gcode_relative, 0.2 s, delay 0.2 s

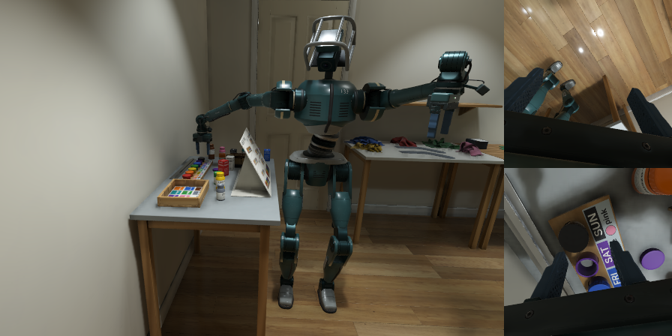R -232 -689 868, -3 1 -100, 12 99 0, 56. L 534 270 1161, 0 1 -100, 71 -71 0, 110. Base. Camera 1455 -254 1299, -95 -7 -29, -8 100 2

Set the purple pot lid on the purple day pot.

T1 G91 G1 X11.3 Y12.6 Z-1.2 A0.4 B1.6 C-7.8 S57.2
